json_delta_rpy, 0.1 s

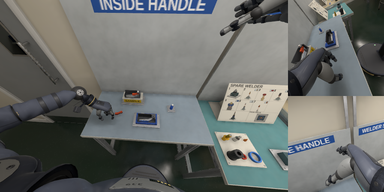R 488 -191 588, 56 59 -59, 82 -51 26, 96, tips 15 -12 123, 21 106 124, 4 106 125, -13 107 122, -28 104 102. L 396 281 90, -23 -2 -97, -29 96 5, 29, tips 15 -17 125, 15 -77 126, 6 -44 74, -10 -40 66, -22 -39 60. Base. Head 7 49. Camera 128 10 649, 66 8 -75, 13 -99 0

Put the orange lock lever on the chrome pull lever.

{"left": {"position": {"x": 8.1, "y": -1.2, "z": -1.6}, "rotation": {"roll": -1.9, "pitch": 0.8, "yaw": 7.7}}}
